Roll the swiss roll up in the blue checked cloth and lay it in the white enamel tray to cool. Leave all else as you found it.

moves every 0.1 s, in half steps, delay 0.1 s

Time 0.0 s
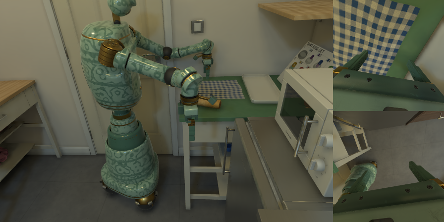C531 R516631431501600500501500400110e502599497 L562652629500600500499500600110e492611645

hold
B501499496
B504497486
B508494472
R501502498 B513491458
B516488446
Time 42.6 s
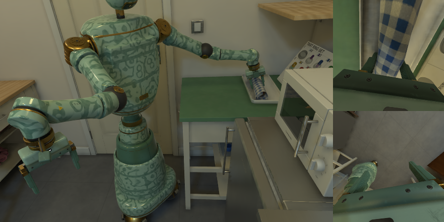C531 R415619363501600500431500428110e448587422 L640659583529596495595471486058e553595587

L500502500
hold
hold
L500498500
hold
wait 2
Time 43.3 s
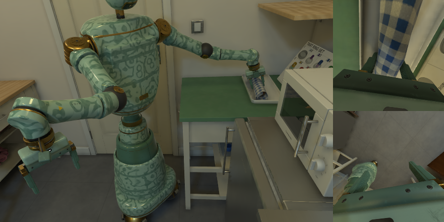C531 R415619363501600500431500428110e448587422 L640659583529596495595471486058e553595587

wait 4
L500498500500500500520
hold
hold
L498500501
hold
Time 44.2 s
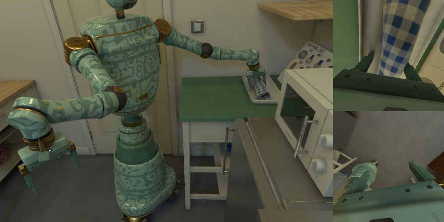C531 R415619363501600500431500428110e448587422 L640659583529596495595471486078e553595587

L496490501
L491476502
L484458504
L481440503
L470432504
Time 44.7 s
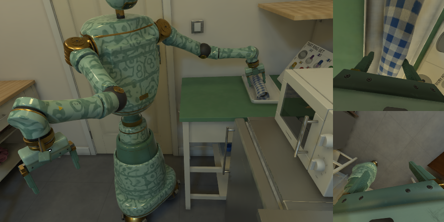C531 R415619363501600500431500428110e448587422 L638651583529595496595470487078e550596594

L457436505
L438448508
L419458509
L406464510e437508572
L402466511e436512561
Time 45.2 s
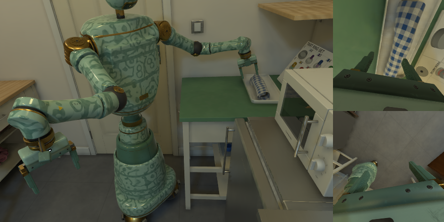C531 R415619363501600500431500428110e448587422 L621638585530595496594469486078e537597612

L412472510e442512546
L430478508
L455486505
L479494503
hold
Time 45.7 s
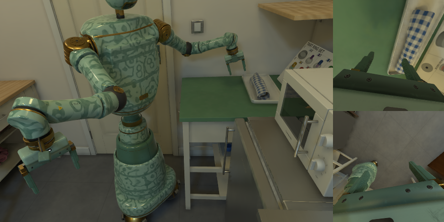C531 R414619363501600500431500428110e448587422 L606633586530595496594470486078e526599620

hold
hold
hold
hold
hold
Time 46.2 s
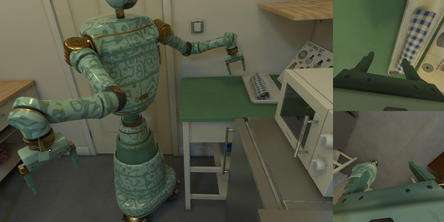C531 R415619363501600500431500428110e448587422 L605633586529596496595470486078e527599620

hold
hold
hold
hold
hold
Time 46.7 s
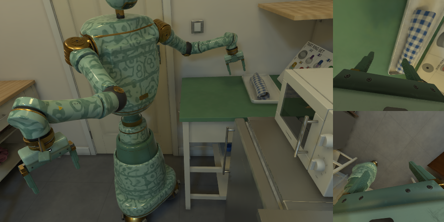C531 R415619363501600500431500428110e448587422 L605633586529596496595470486078e527599620

done
